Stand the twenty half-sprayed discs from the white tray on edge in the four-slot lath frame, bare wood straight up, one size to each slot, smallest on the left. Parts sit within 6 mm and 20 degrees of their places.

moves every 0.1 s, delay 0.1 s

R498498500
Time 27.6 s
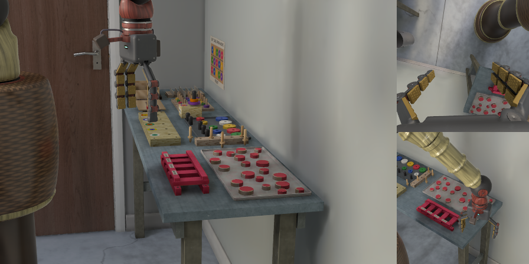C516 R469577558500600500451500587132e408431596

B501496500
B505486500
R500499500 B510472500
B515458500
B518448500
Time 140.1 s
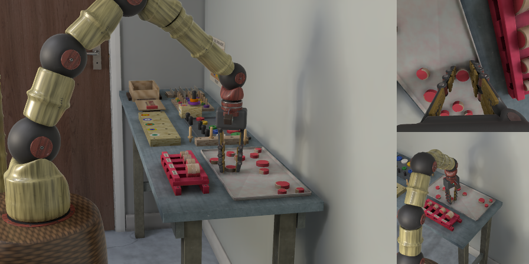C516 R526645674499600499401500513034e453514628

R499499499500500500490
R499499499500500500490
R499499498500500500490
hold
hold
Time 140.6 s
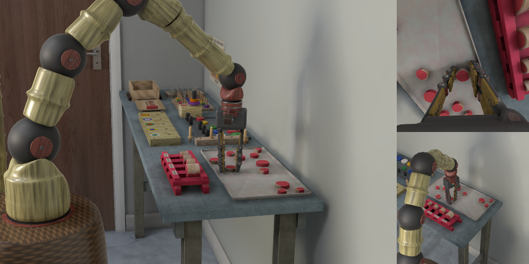C516 R526645674499600499401500513033e453514628

R500499499
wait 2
R500492499
R499485499500499499500
R496477498499492494500
R490474496497482488500
R483473494493471480500
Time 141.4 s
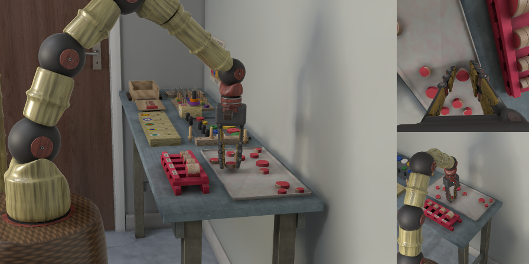C516 R526640673502600499400502509033e450512627

R479475493489463475500
R478480492487461473500
R480483493487464475500
R482487493487469477500
R483489493487473479500
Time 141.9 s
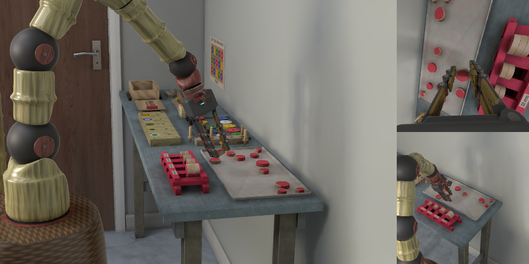C516 R516629670544590496421536450033e425501618

R483490493486475479500
R482490492485476478500
R479489491483475475500
R476490490479474472500
R473490488475474467500
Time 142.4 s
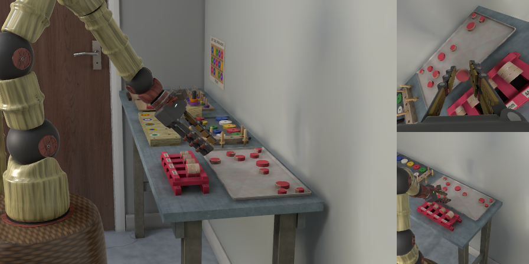C516 R507625667575566503469539413033e410503609

R470491488472476464500
R467494488470480464500
R466498487470485466500
R472507488475490472500
R479516490482495479500
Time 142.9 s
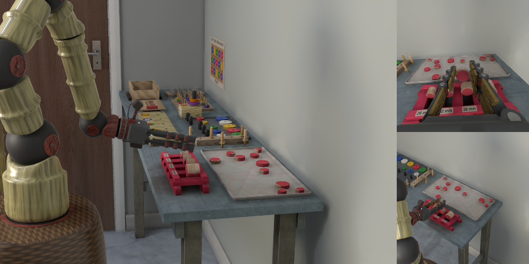C516 R491622661597519517518495402033e407513613

R489518494490498488500
R496515496
R501508497
hold
R500499498
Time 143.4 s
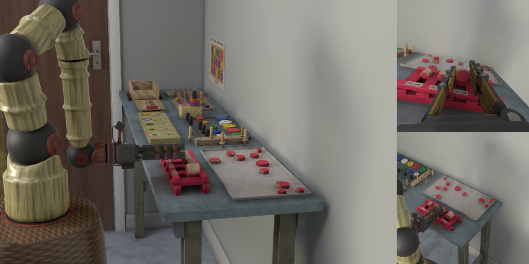C516 R485629659598502521521475406033e412525629

hold
R500499499
R501503499501501500500
R502508499502501499500
R502511499
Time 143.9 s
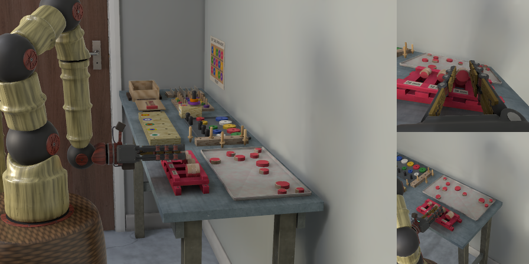C516 R486630659598503520520475405033e412525629

R501511499
R500508499
R500505499
R501503499
R502501499500500500510
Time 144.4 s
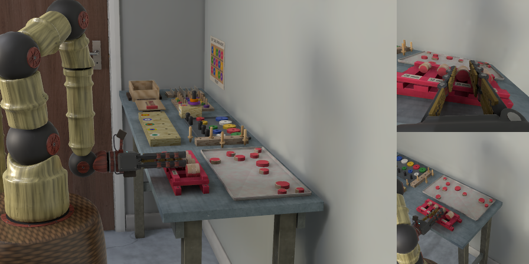C516 R486635659598501520520476405033e414531634

R501499499500500500507
hold
hold
hold
hold
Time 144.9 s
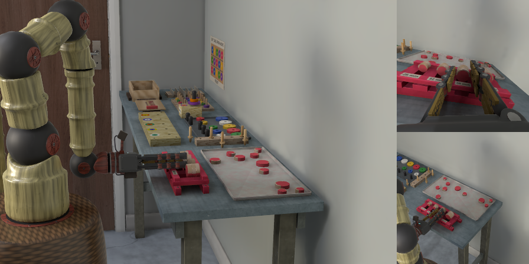C516 R487636659598502520520476405040e415531635

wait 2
R500493499
R501486499501500501500
R505478500507500504500
R512474501516501509500
R523477504530505517500
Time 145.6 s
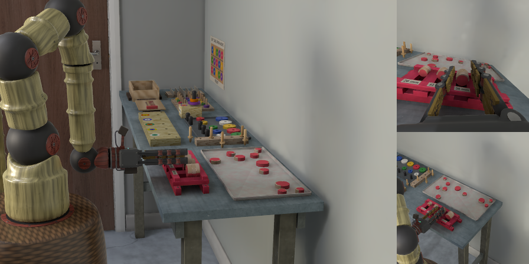C516 R488632659598503520520479404040e414526630

R531483506541508524495
R535490508546512528500
R534494507546516529500
R533498507545521530500
R532500507544525529500
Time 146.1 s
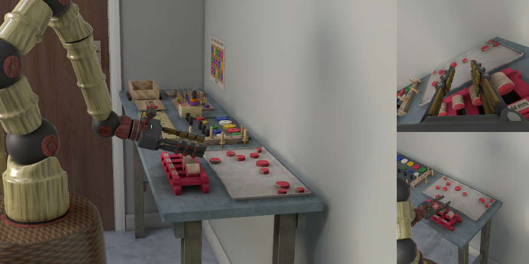C516 R503625663594530514498549413039e409513610

R531502507542528528500
R530503507539531527500
R528503506535532524500
R526503506530532522500
R523504504526532520500
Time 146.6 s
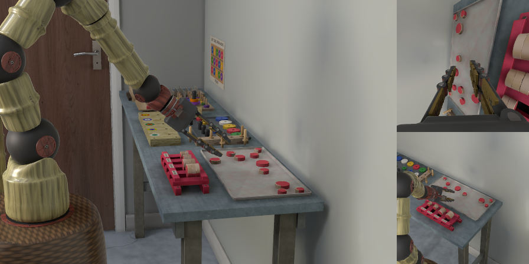C516 R519626667575565505437575480035e414507610

R522503504523532519500
R520505503521534518500
R521505504520536518500
R522508504520540519500
R524508504519544520500
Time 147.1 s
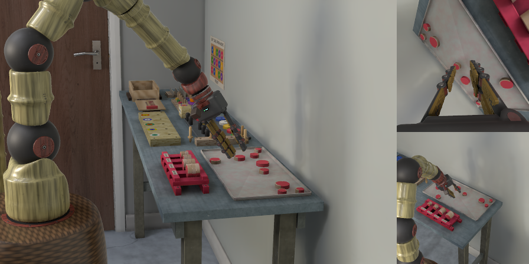C516 R531629670551586498425545549035e431505619

R525510504518548520500
R525510505515549520500
R523511504512547519500
R520511504508542517500
R515512502505532513500
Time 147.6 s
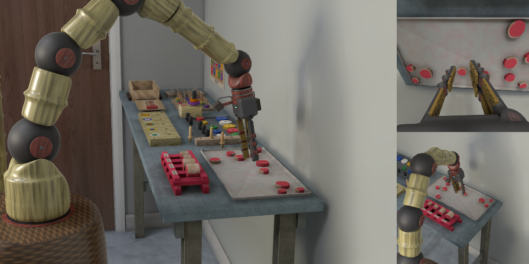C516 R544635672515599497483505598035e454515627

R510511501503522508500
R504506499502512504500
hold
hold
hold
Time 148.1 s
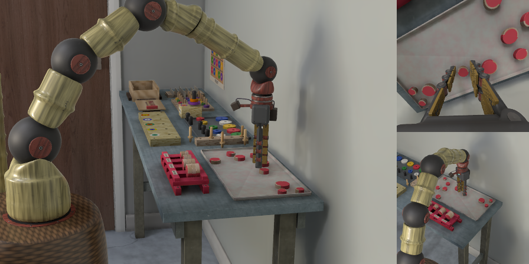C516 R549640673500600500518500598035e465523629

R500504500
R500509500
R500512499
R500511499500500500492
R499507498
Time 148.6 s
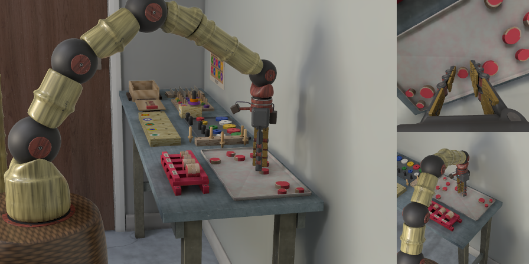C516 R549643674500600500518500598035e466524629

hold
hold
hold
hold
R500499499500500500490
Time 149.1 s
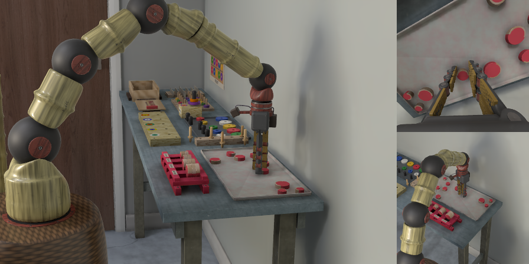C516 R549645673500600500518500598029e467525630

R500498499500500500490
R499498499500500500490
hold
hold
hold
